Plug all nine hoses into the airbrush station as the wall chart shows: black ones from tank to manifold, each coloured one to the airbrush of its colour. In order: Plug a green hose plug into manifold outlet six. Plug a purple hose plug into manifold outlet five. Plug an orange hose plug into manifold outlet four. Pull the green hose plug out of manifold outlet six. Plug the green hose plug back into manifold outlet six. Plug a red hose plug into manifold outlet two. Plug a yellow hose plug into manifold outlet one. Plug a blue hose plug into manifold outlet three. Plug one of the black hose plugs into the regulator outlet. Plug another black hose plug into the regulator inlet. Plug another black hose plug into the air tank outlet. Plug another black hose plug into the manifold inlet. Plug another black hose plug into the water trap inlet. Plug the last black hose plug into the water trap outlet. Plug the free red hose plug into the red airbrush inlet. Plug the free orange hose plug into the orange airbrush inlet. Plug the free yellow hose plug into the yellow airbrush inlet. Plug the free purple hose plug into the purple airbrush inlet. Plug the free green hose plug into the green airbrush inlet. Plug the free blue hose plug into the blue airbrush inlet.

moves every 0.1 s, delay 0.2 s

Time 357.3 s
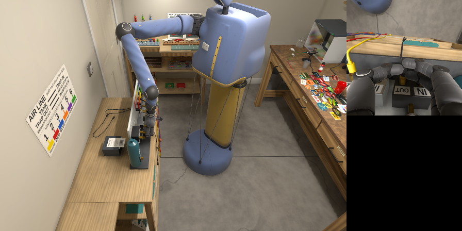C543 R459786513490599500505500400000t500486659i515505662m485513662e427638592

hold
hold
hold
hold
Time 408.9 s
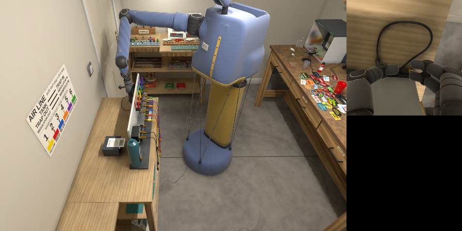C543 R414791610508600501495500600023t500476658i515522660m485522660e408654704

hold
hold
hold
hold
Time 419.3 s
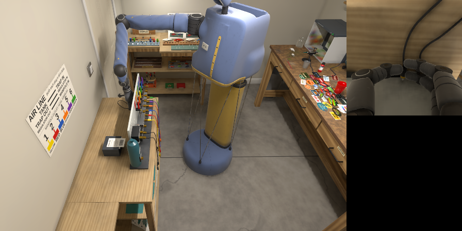C543 R419795589516599499504500600002t500486659i515508660m485513661e404657684

hold
hold
Rt500514491i500489493
Rt500514492
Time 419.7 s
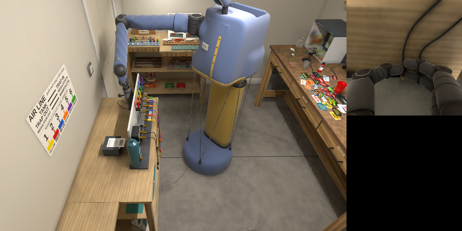C543 R419795589516599499504500600002t500486659i515507660m485513661e404657684

hold
hold
hold
hold
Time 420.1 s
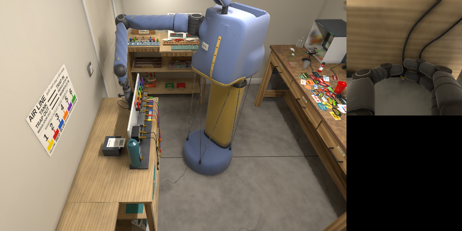C543 R419795589516599499504500600002t500486659i515507660m485513661e404657684

hold
hold
hold
hold
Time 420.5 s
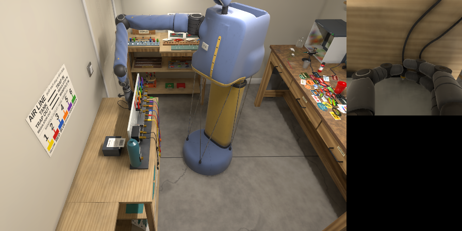C543 R419795589516599499504500600001t500486659i515507660m485513661e404657684

hold
hold
hold
hold
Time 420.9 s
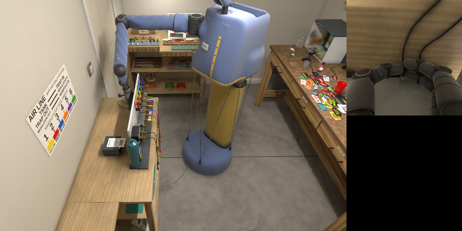C543 R419795589516599499504500600001t500486659i515507660m485513661e404657684

hold
R502497500
R502487500
R501474500
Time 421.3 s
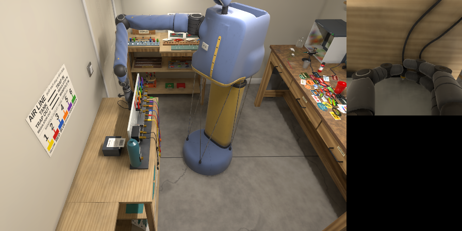C543 R419795589516599499504500600001t500486659i515507660m485513661e404657684

R500457501
R499443503t500515490i500489493m500486492e504474514
R498432507t500516489i500487492m500485491e506467518
R497428509501502499500t500518488i500486491m500483491e507466522
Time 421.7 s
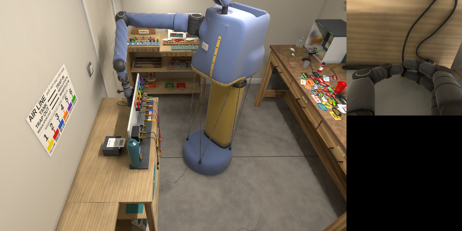C543 R418783590515599499504500600001t500486659i515507660m485513661e404653687

R495431508501510499500t500519487i500485491m500483490e508472524
R494438506501520500500e508480524
R493440503501530500500m500482490e509483525
R492438501501538499500e509484524
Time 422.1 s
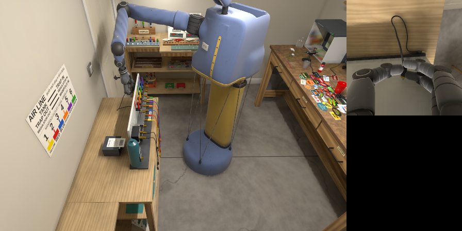C543 R416754593515599497514501599001t500486659i515506660m485513661e407639697

R492437500501541499500e509486520
R491437498501540500500e508484517
R491438497501540500500e508482513
R490438497500539500500e508480509
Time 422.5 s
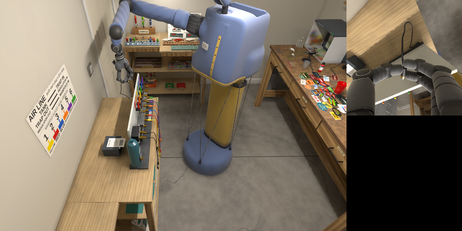C543 R413732594512599491557501582001t500486659i515506660m485513661e411632708

R491444497500535500500
R493453498501530500500e505482502
R495465498501522500500e505480500
R497475498501515500500e506479500
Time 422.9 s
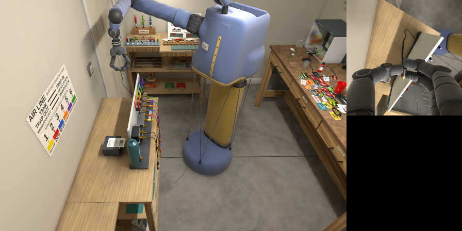C543 R408705593505599485594501535001t500486659i515506660m485513661e414624712

R499482499500511500500e506483501
R499485500500509500500e505487502
R500486500500507500500t500518488i500486491m500483491e504489501
R500486499500507500500t500515490i500489493m500486492e504489500
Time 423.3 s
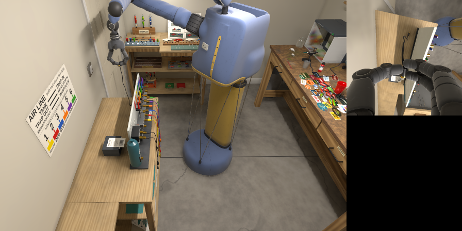C543 R406696593502599484599500513001t500486659i515506660m485513661e417615712

R499486499500508500500t500514491m500486493e505487500
R499486500500508500500e505488501
R499484500500509501500t500515490m500486492e506487503
R499481500499511501500t500515491m500486493e509483504
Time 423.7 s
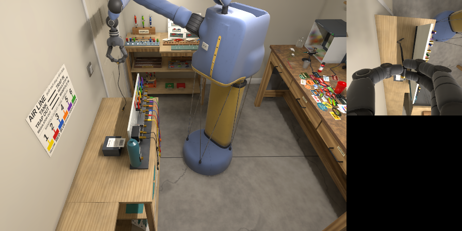C543 R405690592501599484600500502001t500486659i515506660m485513661e419609712

R498473501498516501500e514475507
R496462502497523501500t500516490i500488493m500485492e518470509
R495449503496530502500e517473509
R494442504496535502500t500517489i500487492m500484491e514478507
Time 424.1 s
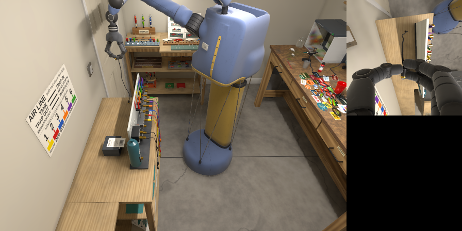C543 R403684593497598483599500486001t500486660i515506661m485513661e423601714

R494439505496537503500t500519487i500486490m500483490e513478503
R494439506496538504500i500485490m500482490e519468498
R496441506497537504500t500520487e528454494
R498441507498536505500e536444490
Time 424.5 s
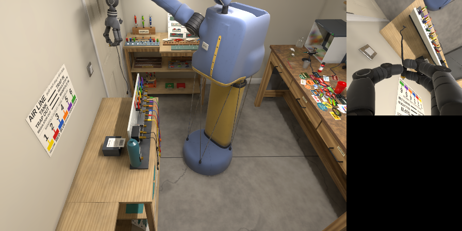C543 R400661594486597480581500442001t500486660i515506661m485513661e430589717

R500441508499536505500e543439484
R500440508499537506500e549436477
R500439507500532506500e552439474
R501439506500524506500e551447474
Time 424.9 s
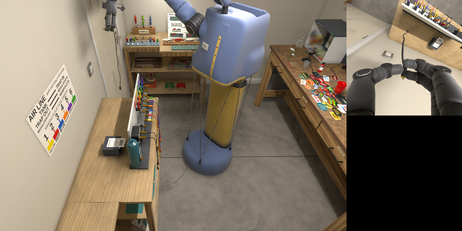C543 R397634598470595489534499406001t500486660i515506661m485513662e445567713

R502445504500514506500e544460479
R502451502501506505500e534471485
R502461501501501504500e523481490
R502471500500500503500t500517489i500487492m500484491e516488493
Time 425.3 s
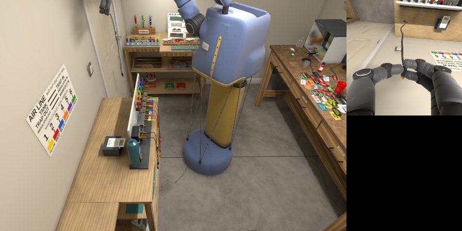C543 R397610601461592498504500400001t500486660i515506661m485513662e467544704

R502484499t500515490i500489493m500486492e509494496
R502492499e502499498
hold
hold
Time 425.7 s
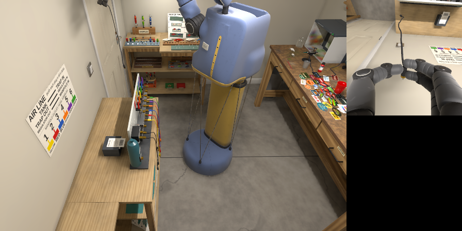C543 R397600601458591498503500400001t500486660i515506661m485513662e475537701

hold
hold
hold
R504499500
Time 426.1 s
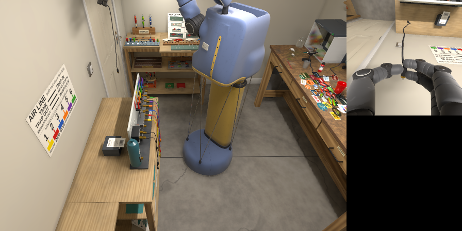C543 R397600601458591498503500400001t500486660i515507661m485513662e476537701

hold
hold
hold
hold
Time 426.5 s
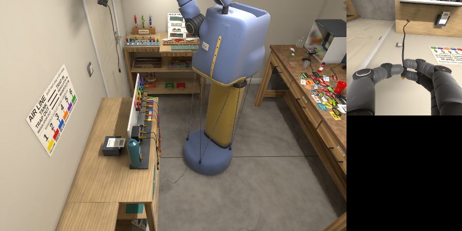C543 R397600601458591498503500400001t500486660i515507661m485513662e476537701

hold
hold
hold
hold
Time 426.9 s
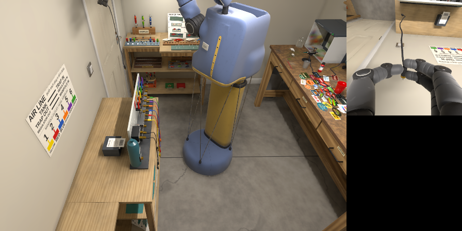C543 R397600601458591498503500400001t500486660i515507661m485513662e475537701

hold
hold
B500503498
B499509494
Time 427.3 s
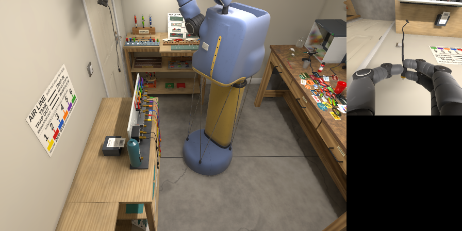C543 R397600601458591498503500400001t500486660i515507661m485513662e476537701

B499517490
B499524486
B498531481
B498537477
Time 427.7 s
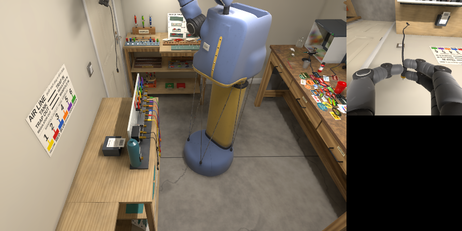C543 R400600602458591499501500400001t500486660i515507661m485513662e479537700

B498543474
B498549471
B498555467
B498560464
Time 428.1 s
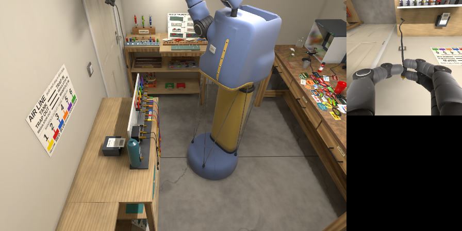C543 R410600603458591502494500400001t500486660i515507661m485513662e494537696

B498564461
B498568459
B498570458
B498572457
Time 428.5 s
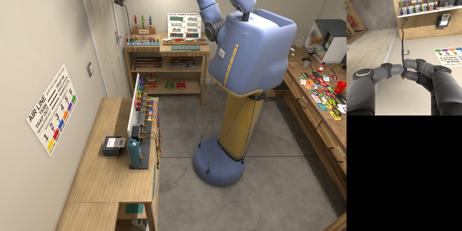C543 R424600604458591507484500401001t500486660i515507661m485513662e517537688

R501499500 B498574456
B498575455
B498575454
B498574455
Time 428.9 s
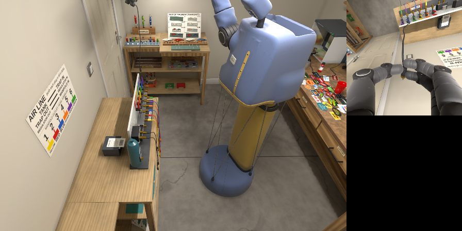C543 R441600603460591512471500404001t500486660i515507661m485513662e544537675

B497574456
B497572457
B498569459
B499565460
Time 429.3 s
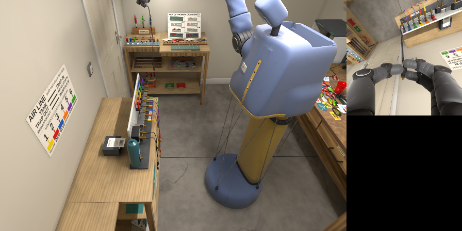C543 R459600600461591517459500409001t500486660i515507661m485513662e570537658

B498562462
B498557466
B498552469
B498547472
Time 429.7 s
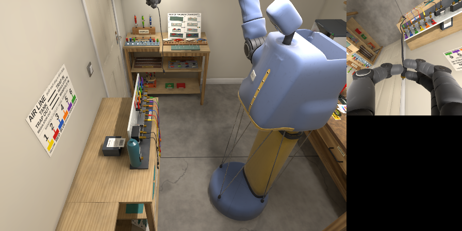C543 R474600595464591521449500414001t500486660i515507661m485513662e592537640

B498541475
B498534479
B499527483
B499521488
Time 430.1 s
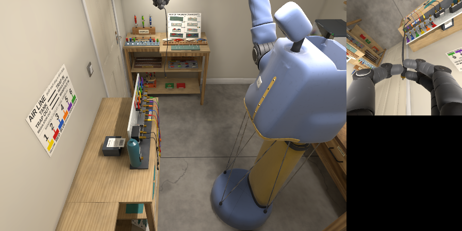C543 R483600591465591524443500418001t500486660i515507661m485513662e606538625

B499514492
hold
hold
hold
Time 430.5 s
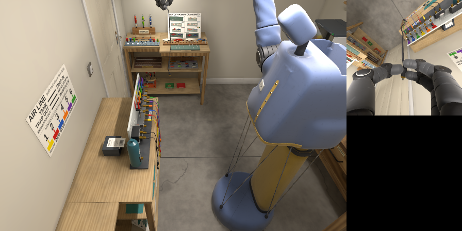C543 R488600589466591525439500420001t500486660i515507661m485513662e612538618

hold
hold
hold
hold
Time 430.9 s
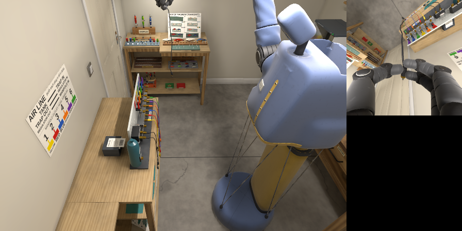C543 R488600590466591525439500420001t500486660i515507661m485513662e612537618

hold
hold
hold
hold
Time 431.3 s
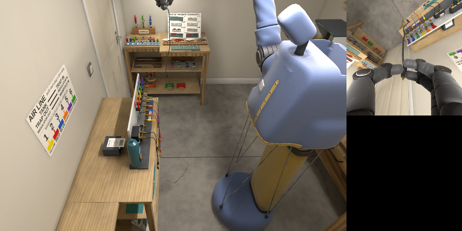C543 R488600589466591525440500420001t500486660i515507661m485513662e612537618

R502499497
R502502497e498506502
R502508498e498512502
R501514499e498518502
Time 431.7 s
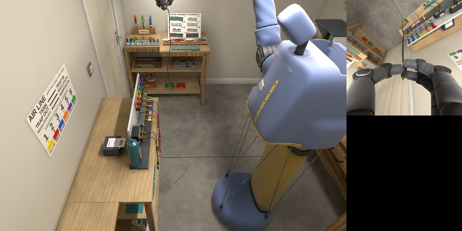C543 R488600589466591525440500420001t500486660i515507661m485513662e612537618

R501519499e498522503
R501524499e498525505
R502526498e498526505
R502524498e498525504
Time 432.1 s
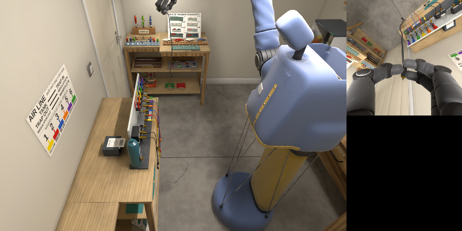C543 R488607589466591525439500420001t500486660i515507661m485513662e612543618

R502520498e498524503
R502519498e498523503
R502519498e498523502
R501519499e498523502
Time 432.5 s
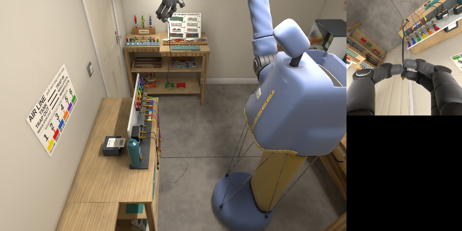C543 R488618589466591525440500420001t500486660i515507661m485513662e612553619

R501520499e498524502
R501520499e498524502
R502520498e499524502
R502521498e498524503
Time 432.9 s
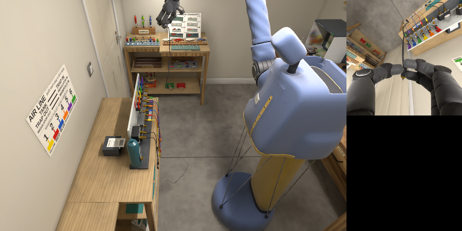C543 R488627589466591525439500420001t500486660i515507661m485513662e611562619

R502520498e498523503
R501518499e498522502
R501518499e499522502
R501518498e499522502
